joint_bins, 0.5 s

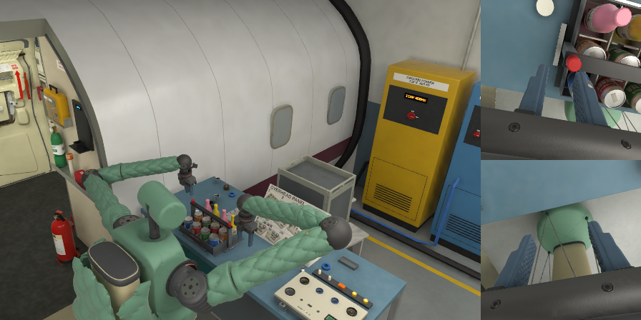R joints 126 38 -111 135 112 -73 88, 500 -64 240, 0 0 -100, 0 -100 0, 60. L joints 89 84 -78 124 90 -93 40, 602 486 212, 16 0 -99, 1 -100 0, 29. Torso joints 660. Base. Camera -604 -1103 1447, 63 62 -46, 71 -70 3

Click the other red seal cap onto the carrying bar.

128 128 128 128 128 128 128 139 135 135 140 107 153 88 103 138 128 128 128 128
